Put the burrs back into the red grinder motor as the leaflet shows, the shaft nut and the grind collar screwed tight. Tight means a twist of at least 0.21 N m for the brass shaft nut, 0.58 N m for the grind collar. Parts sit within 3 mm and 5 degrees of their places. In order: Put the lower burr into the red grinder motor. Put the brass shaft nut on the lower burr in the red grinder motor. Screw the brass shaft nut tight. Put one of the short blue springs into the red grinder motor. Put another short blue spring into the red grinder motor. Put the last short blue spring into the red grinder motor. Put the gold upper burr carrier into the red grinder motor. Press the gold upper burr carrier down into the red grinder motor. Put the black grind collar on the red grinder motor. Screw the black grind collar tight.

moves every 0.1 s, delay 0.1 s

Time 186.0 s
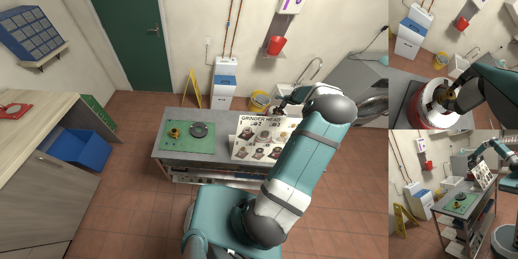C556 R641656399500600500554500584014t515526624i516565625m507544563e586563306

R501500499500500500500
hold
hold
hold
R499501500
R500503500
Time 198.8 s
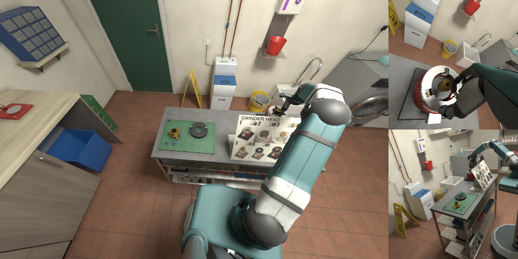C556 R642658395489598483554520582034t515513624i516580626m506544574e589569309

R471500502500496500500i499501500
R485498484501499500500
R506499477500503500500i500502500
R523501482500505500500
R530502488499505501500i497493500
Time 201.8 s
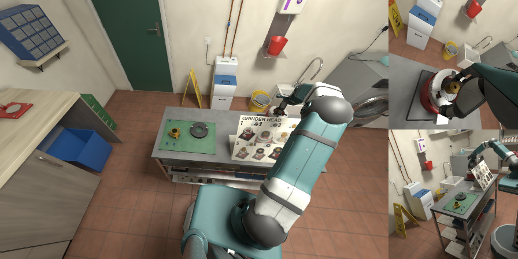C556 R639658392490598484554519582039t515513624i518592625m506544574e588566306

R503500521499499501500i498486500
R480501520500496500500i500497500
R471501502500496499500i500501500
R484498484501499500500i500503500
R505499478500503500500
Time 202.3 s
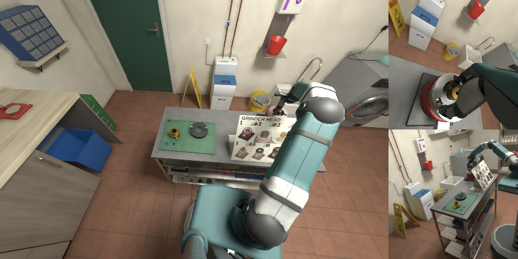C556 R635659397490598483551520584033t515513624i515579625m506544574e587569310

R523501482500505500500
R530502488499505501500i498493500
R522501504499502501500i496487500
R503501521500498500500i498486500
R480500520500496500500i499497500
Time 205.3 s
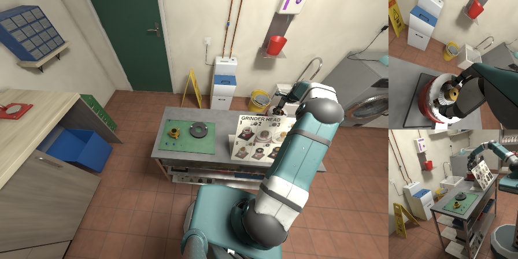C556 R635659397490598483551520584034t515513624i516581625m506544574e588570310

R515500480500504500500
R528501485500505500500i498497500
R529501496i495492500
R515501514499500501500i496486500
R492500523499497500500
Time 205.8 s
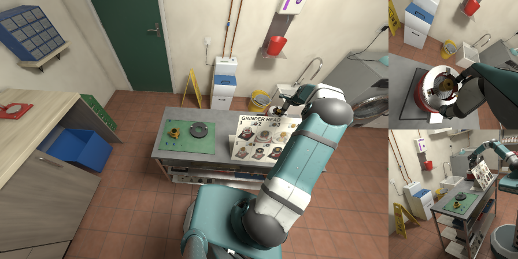C556 R642659394489598484555519581034t515513624i515582626m506544574e588568308

R471501512500495500500i500499500
R475499492i501502500
R494498479500501500500
R515500479500504500500
R528502485499506501500
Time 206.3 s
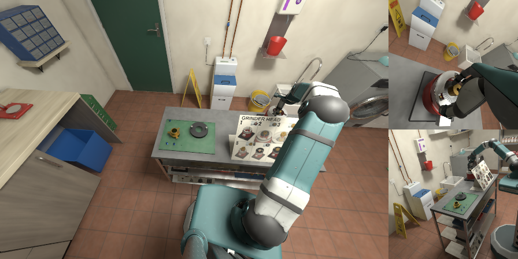C556 R636658394490598484551519584036t515513624i518586626m506544574e587566308

R528501496499504501500i497491500
R515501514499500501500i497485500
R491500523500497500500i498492500
R471501511500496500500i499500500
R476499491
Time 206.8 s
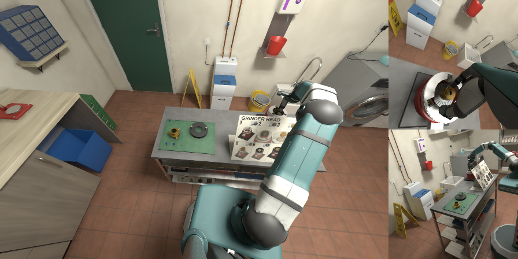C556 R639659398489598483552520583032t515513624i515578625m506544574e589572310

R495498479501501500500
R515500480500504500500i500501500
R528502485499505500500i498495500
R528501496i496490500
R514501514500500501500i497485500
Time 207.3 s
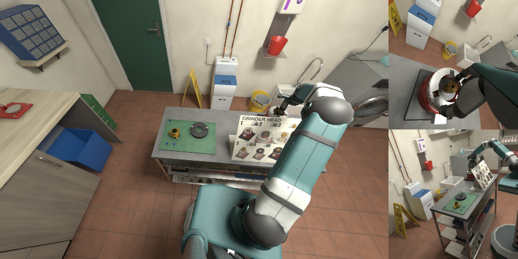C556 R641658392489598483554520582038t515513624i516589625m506544574e588566307

R491500523500497500500
R471502512500495500500i500500499
R476500492i500503500
R495498479500501500500
R515499479500504500500
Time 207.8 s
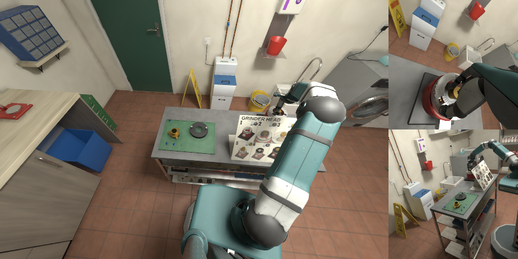C556 R635659396490598483550519584034t515513624i515582625m506544574e587568310

R528502485500506501500
R527501496i498490500
R514501514499500501500i498485500
R491500523500496500500i499492500
R472502511500495500500i499500500
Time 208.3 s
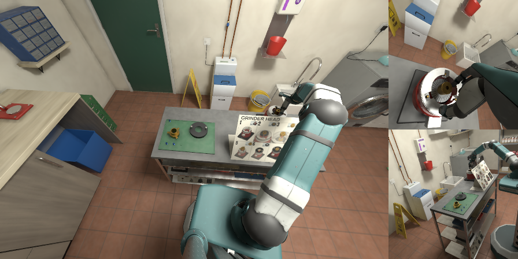C556 R641659397489598483553520582033t515513624i516578625m506544574e589570310

R476499492
R495498479500501500500i500503500
R515500480500504500500
R528502485500506501500i498496500
R528501496499504501500i497491500
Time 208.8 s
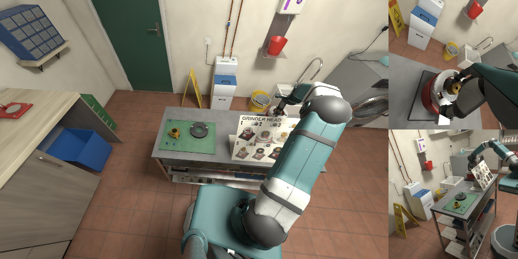C556 R638658393490598484553519583039t515513624i519590625m506544574e587566307

R515501514499500501500i498486500
R491500523500497500500i499493500
R471501511500496500500i499500500
R476499491
R495498479500501500500i500502500
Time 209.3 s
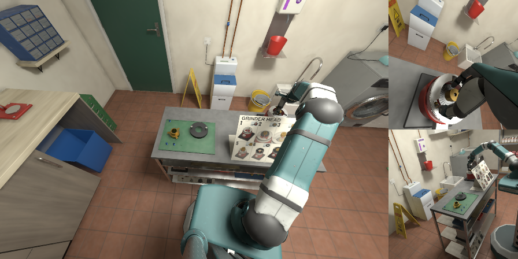C556 R636659397490598483551520584033t515513624i515579625m506544574e588570310

R515501480500504500500
R528502485500505500500
R527501496i497491500
R514501514499500501500i498485500
R491500523499497500500i499492500
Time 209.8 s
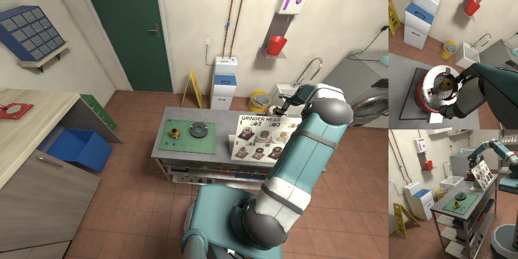C556 R642659394489598484555519582034t515513624i516582626m506544574e588568308

R472502512500495500500i499499500
R476499491i499502500
R495498479501501500500i500503500
R515500480500504500500
R528502485499506501500
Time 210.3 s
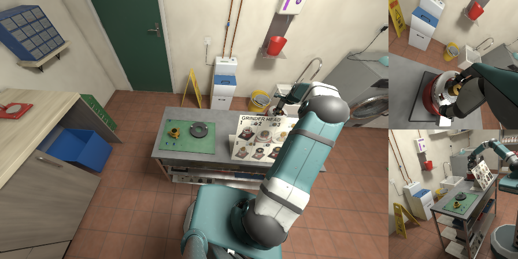C556 R636658394490598484552519584036t515513624i518586626m506544574e587566308

R528501496499504501500i496492500
R515501513499501501500i496486500
R492500522500497500500i499492500
R472501512500495500500i500499500
R476499492i500502500
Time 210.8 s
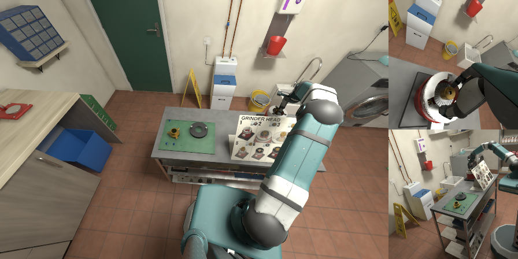C556 R639659398489598483552520583032t515513624i515578625m506544574e589572310

R494498479501501500500
R515500480500504500500
R528502485499505501500
R529502496499504501500i496493499
R519502512500501501500i494488499
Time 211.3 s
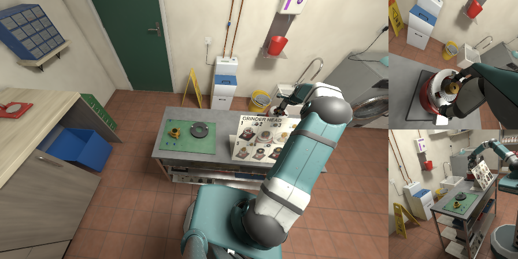C556 R640658393490598483554520582038t515513624i518590625m506544574e588566307

R494500520500498500500i498489500
R471500511500496500500i500499500
R475499492
R495499479500501500500i501503500
R515500480500504500500
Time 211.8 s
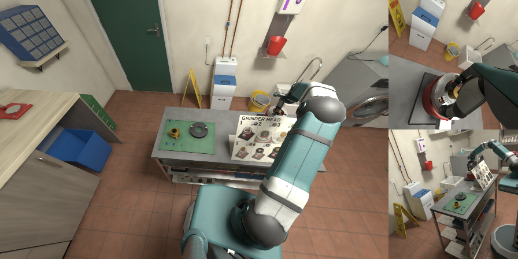C556 R635659396490598483551520584034t515513624i516580625m506544574e587568310

R529502485500505500500
R530501496i495495500
R522502512499501501500i492493500
R505501521i496490500
R496500516500499500500i499498500
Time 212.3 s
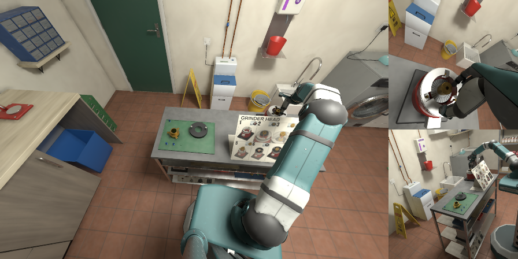C556 R641659397489598483553520582033t515513624i515580625m506544574e589571310

R498500505i501501500
R501500500i501504500
Ri501504500
Ri500504500
Rt500505500i500496500
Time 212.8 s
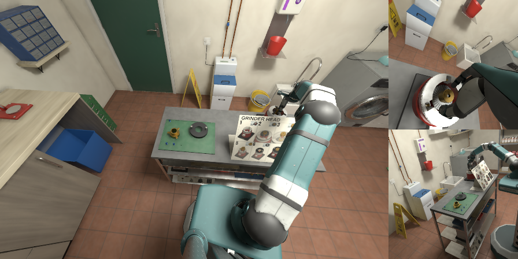C556 R641659399489598484553520583032t515513624i515577625m506544574e590574311

R500500499502500499500
R500499498504500497500t500505500
R500498498505500496500t500504500i500496500
R500498498505500497500t500504500
R500501499504500498500t500504500
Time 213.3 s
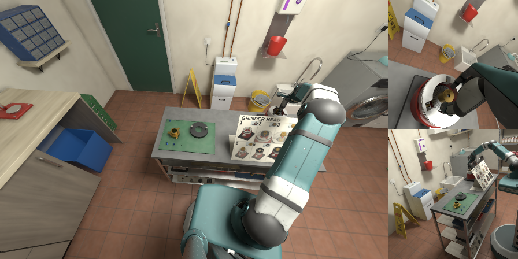C556 R642658399493599489553513584023t515519624i515572625m506543574e589570310

R499501499503500498500t500508499i501492499m500500499
R499502499503500498500t500502500i500499500m499500500
R500502499503500498500t500508498i500492498m500500499
R500502499502500498500t499498500i499503500m500500501
R500502499502500498500
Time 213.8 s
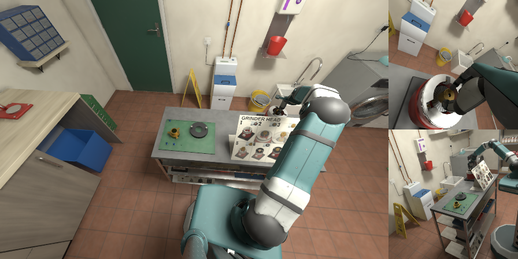C556 R641659399497600495554506584014t516526624i515567625m506543574e588567308

R499502499503500498500t500496501i500504501
R499502500503500498500t500498501
R499502500502500498500i500500501
R500502500502500499500i500499500
hold
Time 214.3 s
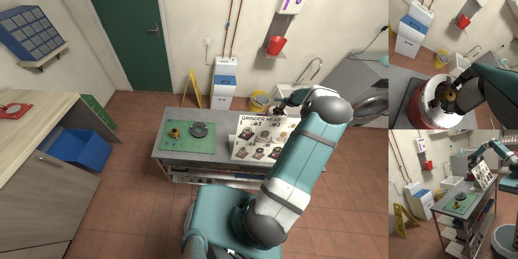C556 R641660399500600499554501584020t515522625i515572626m506543575e587566307

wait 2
Rt500507500i500495500
hold
R500500499t500506500i500495500
Rt500504499i500497499
Rt501509497i501491497m500500498
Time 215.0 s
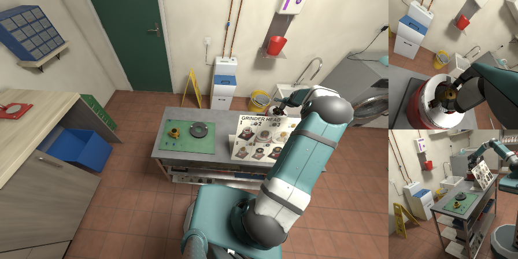C556 R641660399500600500554500584014t515527625i515568626m506543575e587566307

Rt501515496i502485496m500500497
Rt501516495i502484495m500500497
Rm500500497
Rm500500497
Rm500500497
Rm500500497
hold
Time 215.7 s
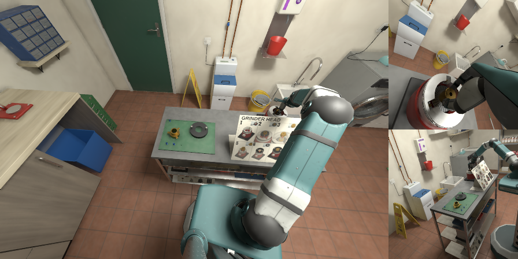C556 R641661399500600500554500584012t516528624i515567625m506544568e587566307

Rm500500497
hold
Rm500500497
hold
hold
Rt500515496m500501499
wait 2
Rt500509498i501492498m500499502
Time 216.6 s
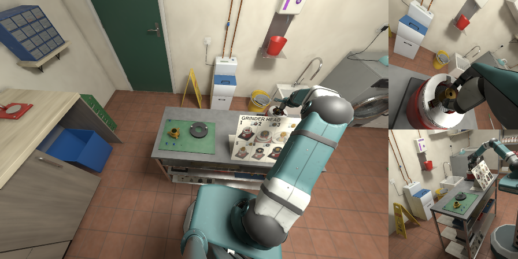C556 R641661399500600500554500584013t515528624i515567625m507545563e587566307

Rt500496500i500504500m500499503
Rt499495500i502505500
Rt492497500i507503500m500500503
Rt487502500i513498500
Rt484507500i514493500m500500502
Rt490509500i510492500
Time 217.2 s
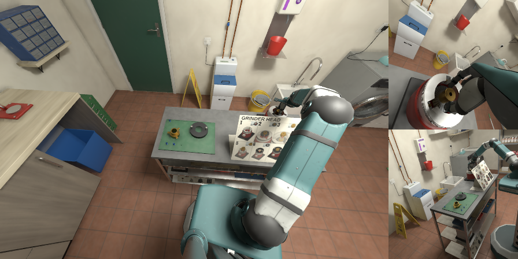C556 R641660399500600500554500584016t505525625i525569625m507544568e587566307

Rt499511500i502490499m500500501
Rt508514499i494486497m500500501
Rt512516498i491484495m500500501
Rt514510499i493488496m500500501
Ri494489496
